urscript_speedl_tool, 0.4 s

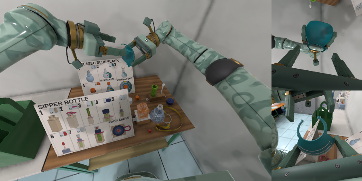R -35 188 404, -82 38 -42, -52 -22 82, 90. L -71 123 367, 75 36 55, -50 -23 84, 85. Base. Camera 1392, 0 71 71, 100 0 0

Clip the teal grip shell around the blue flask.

speedl(in_tool([0.000, 0.000, 0.000, 0.00, 0.00, 0.00]), a=5) # right
rq_move(69) # right
speedl(in_tool([0.000, 0.000, 0.000, 0.00, 0.00, 0.00]), a=5) # left
rq_move(58) # left
set_base([-0.001, -0.024, -0.376])
